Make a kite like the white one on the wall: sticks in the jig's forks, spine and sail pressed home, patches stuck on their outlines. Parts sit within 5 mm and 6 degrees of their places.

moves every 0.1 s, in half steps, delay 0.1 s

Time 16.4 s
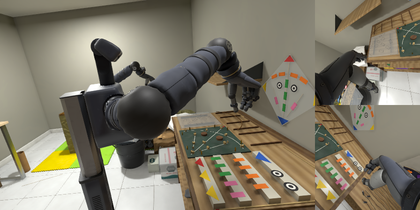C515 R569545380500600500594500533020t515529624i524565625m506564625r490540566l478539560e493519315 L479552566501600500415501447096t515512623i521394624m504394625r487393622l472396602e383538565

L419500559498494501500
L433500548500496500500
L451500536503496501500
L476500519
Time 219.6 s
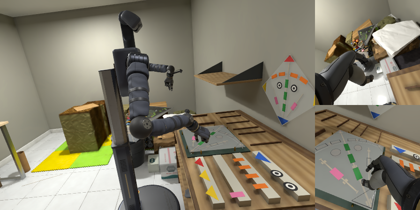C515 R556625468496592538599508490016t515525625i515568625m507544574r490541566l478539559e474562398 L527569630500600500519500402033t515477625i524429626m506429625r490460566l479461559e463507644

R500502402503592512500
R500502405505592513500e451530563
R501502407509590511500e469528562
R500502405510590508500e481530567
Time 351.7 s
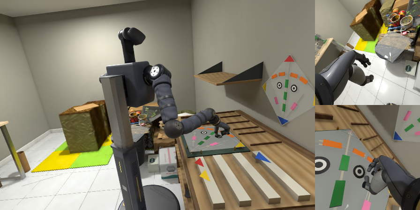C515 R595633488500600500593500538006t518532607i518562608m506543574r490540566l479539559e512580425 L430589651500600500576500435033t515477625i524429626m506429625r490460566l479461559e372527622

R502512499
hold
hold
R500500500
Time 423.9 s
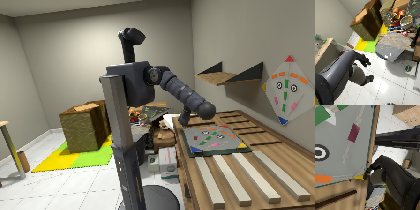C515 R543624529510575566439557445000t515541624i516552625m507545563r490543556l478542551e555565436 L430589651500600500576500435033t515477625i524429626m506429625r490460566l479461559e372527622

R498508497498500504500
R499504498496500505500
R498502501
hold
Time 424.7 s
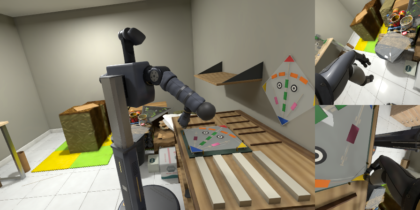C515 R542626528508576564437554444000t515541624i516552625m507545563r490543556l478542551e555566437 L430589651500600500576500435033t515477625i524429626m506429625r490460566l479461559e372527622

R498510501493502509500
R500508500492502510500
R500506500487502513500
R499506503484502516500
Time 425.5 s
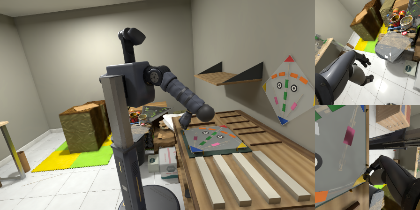C515 R541629528495587549428531438000t515542624i516552625m507545563r490543556l478542551e557571445 L430589651500600500576500435033t515477625i524429626m506429625r490460566l479461559e372527622

R504502502483500519500
R502502503484500516500
R502500503490500511500
hold
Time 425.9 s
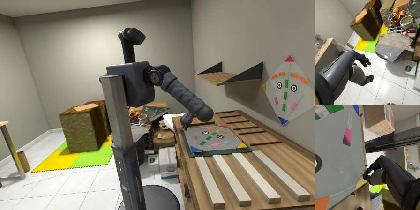C515 R542630528482591538425512435000t515542624i516552625m507545563r490543556l478542551e558575453 L431589651500600500576500435033t515477625i524429626m506429625r490460566l479461559e372527622

Rt503509497
hold
R499502498498500501500t503507498i501493498
R503504501490500511500t503506498i501495498m500500501r500500501l501500501
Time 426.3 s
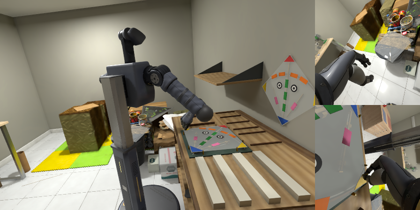C515 R542630529481591537425510435000t516541624i516552625m507545563r490543556l478542551e558575454 L430589651500600500576500435033t515477625i524429626m506429625r490460566l479461559e372527622

R505504504483500519500t502504499i501496499m500500502r500499502l501499502
R506504506478500522500t501504499i500497499m500499503r500499503l501499503e515502545
R505504504478500522500t500503499i500497499m500499504r500499503l500499503e522492545
R505504504486500515500i500497499m500499504r500499503l500499503
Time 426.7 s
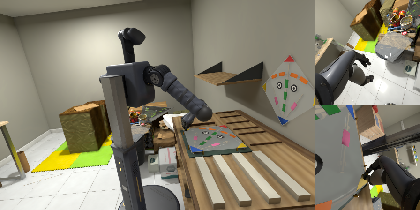C515 R542631529468592525425492435000t516541624i516553626m507544566r490542558l479541553e561576462 L430589651500600500576500435033t515477625i524429626m506429625r490460566l479461559e372527622

R501506502493500509500t501502499m500500503r500499503e512494516
Rt501501500i501497499m500500502l501499502
R499506498m500500502r500500502e511490503
Rl501500502
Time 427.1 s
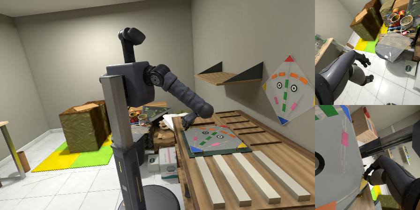C515 R542631529463591521425484436000t514542624i516554626m507544569r490541561l478540556e562575464 L430589651500600500576500435033t515477625i524429626m506429625r490460566l479461559e372527622

R500506500i500497499m500500502
Rr500499501l500500501
hold
hold
R499502498t502500500
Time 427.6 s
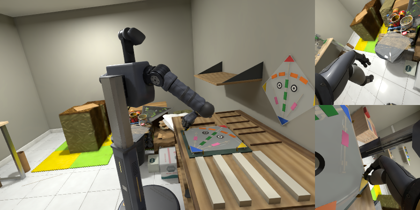C515 R542631529463591521425484436000t514543624i516555626m507543572r490540563l479539557e563573464 L430589651500600500576500435033t515477625i524429626m506429625r490460566l479461559e372527622

R499500498
Rr500500501
R502498499
hold
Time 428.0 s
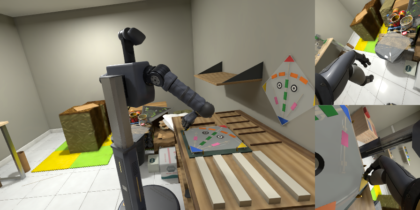C515 R542631529463591520425484436000t514542624i516554626m507543572r490540564l479539557e563573464 L430589651500600500576500435033t515477625i524429626m506429625r490460566l479461559e372527622

hold
hold
R501498497
R502496496
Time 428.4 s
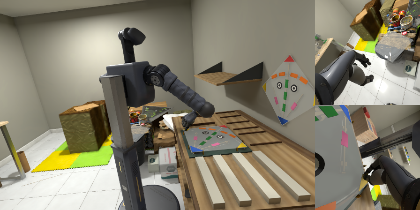C515 R542631529463591520425484436000t515542624i516554626m507543572r490540564l479539558e563573464 L430589651500600500576500435033t515477625i524429626m506429625r490460566l479461559e372527622

hold
hold
hold
R501500502497500502500
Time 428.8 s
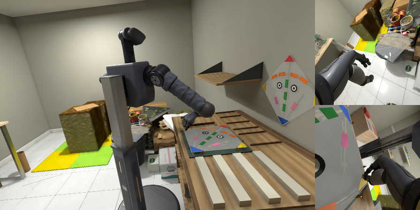C515 R543631528463591520425484436000t515541624i516554626m507543572r490540564l479539558e563573463 L430589651500600500576500435033t515477625i524429626m506429625r490460566l479461559e372527622

R502500503495500503500e508496514
R501500506496500505500e512492516
R503500505496500505500e510492513
hold
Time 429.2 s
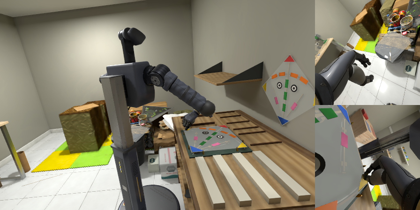C515 R543631529461590518426480436000t515541624i516554626m507543572r490540564l479539558e565572466 L430589651500600500576500435033t515477625i524429626m506429625r490460566l479461559e372527622

hold
hold
R500504500
R500508500
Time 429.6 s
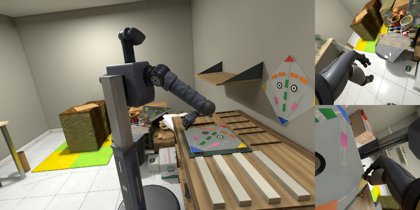C515 R543631529460590517426479436000t515541624i516554626m507543572r490540564l479539558e565572467 L430589651500600500576500435033t515477625i524429626m506429625r490460566l479461559e372527622

R500508500
R500506500
hold
hold
R499506498
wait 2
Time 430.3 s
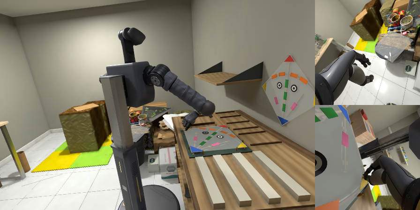C515 R543631529460590517426480436000t514542624i516555626m507543572r490540564l479539558e565572467 L430589651500600500576500435033t515477625i524429626m506429625r490460566l479461559e372527622

R497506499t501500500i500498499
R496506498i500499500
R492506495t500499500i500501500
R491506493498500501500t500498500i500502500
R491504493t501496500i500503499
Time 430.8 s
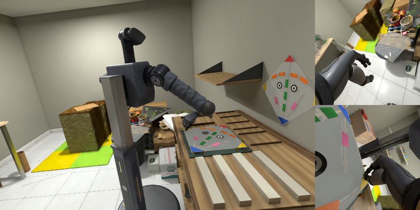C515 R543632529460590517426480436000t513542623i516556626m507543572r490540564l479539558e565572466 L430589651500600500576500435033t515477625i524429626m506429625r490460566l479461559e372527622

Rt501494501i499504500
Rt502490501i499505500m500500501r500500501l500500501
Rt503489501m500500502
R499504498t504488502r500500501l500500501
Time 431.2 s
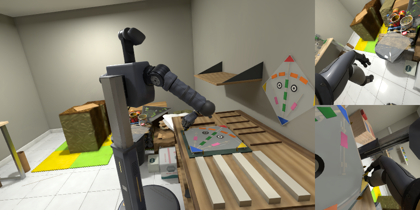C515 R542632528460590517426479436000t512540623i516560626m507543572r490540564l478539558e565572466 L430589651500600500576500435033t515477625i524429626m506429625r490460566l479461559e372527622

Rt504488502r500500501l501500501
Rt505489502m500500501
Rt505490502
Rt506491503
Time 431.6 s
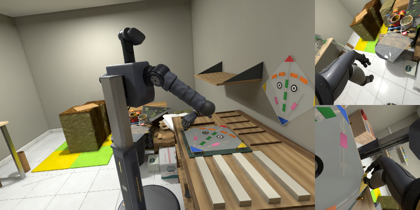C515 R542631528460590517426479436005t513533623i515562626m507544574r490540566l479539559e565572465 L430589651500600500576500435033t515477625i524429626m506429625r490460566l479461559e372527622

hold
Rt506492503
R499508498t507486502i500504500
R498508497t507485502
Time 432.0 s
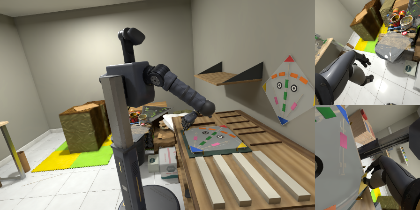C515 R542631528460590517426479436005t513532624i515562626m507544574r490540566l479539559e565572465 L430589651500600500576500435033t515477625i524429626m506429625r490460566l479461559e372527622

R497510495t507485501
R497510495t507486501
R499510494t508487502
R500510496t508488502
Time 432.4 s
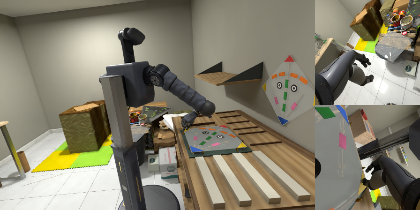C515 R541631528460590517426480436012t514528624i515565626m507544574r490540566l479539559e565572465 L430589651500600500576500435033t515477625i524429626m506429625r490460566l479461559e372527622

hold
R501510497
Rt509490502
hold
Rt510491502
R502510499t510492502
R502504499
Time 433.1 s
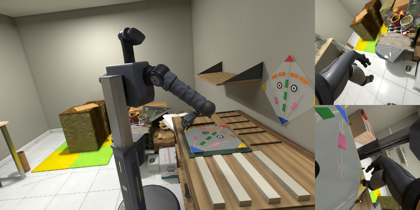C515 R540631527460590518426480436014t514526624i515565626m507544574r490540566l479539559e565572464 L430589651500600500576500435033t515477625i524429626m506429625r490460566l479461559e372527622

R501500497
R503494498t509493501
R502494499t507496500
R502496499t504498500
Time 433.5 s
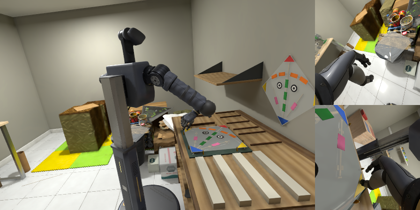C515 R541629527460590517426480436018t519522626i515565626m507544574r490540566l479539559e565571464 L430589651500600500576500435033t515477625i524429626m506429625r490460566l479461559e372527622

Rt501501500
Rt499503500
Rt498504500
Rt497504499
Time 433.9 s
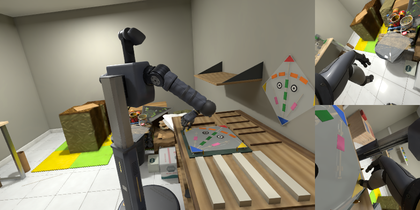C515 R541629527460590517426479436018t522522626i515565626m507544574r490540566l479539559e565571464 L430589651500600500576500435033t515477625i524429626m506429625r490460566l479461559e372527622

Rt495504499
Rt495504499
Rt495503499
Rt496503499
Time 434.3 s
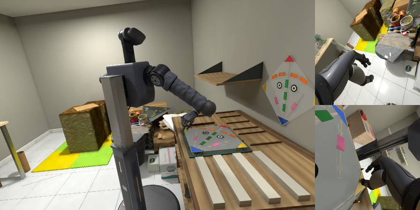C515 R541629527460590517426479436014t518526625i515565626m507544574r490540566l479539559e565571464 L431589651500600500576500435033t515477625i524429626m506429625r490460566l479461559e372527622

hold
hold
hold
R508500490498502497500
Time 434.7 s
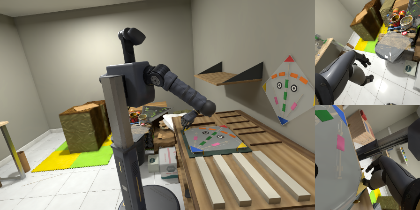C515 R541629527460590517426479436011t514529624i515565626m507544574r490540566l479539559e565571464 L430589651500600500576500435033t515477625i524429626m506429625r490460566l479461559e372527622

R517498481496504493500t500499500
R521498476494506490500
R521500476494506490500
R521500476494506490500t501499501
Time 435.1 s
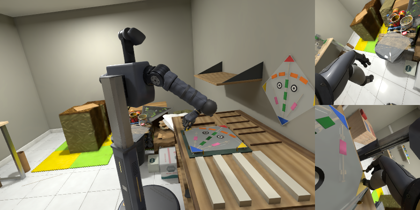C515 R544629524464592515423481439011t514528624i515565626m507544574r490540566l479539559e566569461 L430589651500600500576500435033t515477625i524429626m506429625r490460566l479461559e372527622

R518500480492506491500
R511500487488506488500
R504502495486506485500t501500500
R500504500483506482500
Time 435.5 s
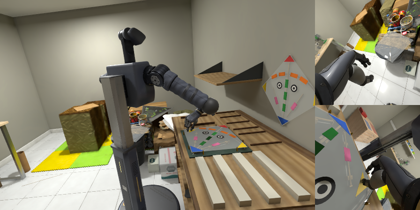C515 R548629519472595511419483443012t514527625i515565626m507544574r490540566l479539559e567566458 L431589651500600500576500435033t515477625i524429626m506429625r490460566l479461559e372527622

R497504502483506482500
R496504505483506482500
R496504505483506482500
R496504505481506483500
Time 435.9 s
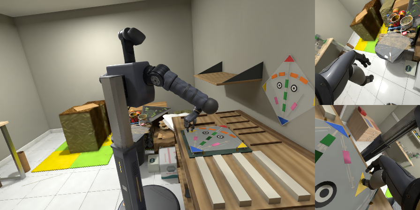C515 R548630519487599498414488450012t515527625i515565626m507544574r490540566l479539559e567568462 L430589651500600500576500435033t515477625i524429626m506429625r490460566l479461559e372527622

R494504506484506484500
R496504505487506487500e504500519
R497504502490504492500
hold
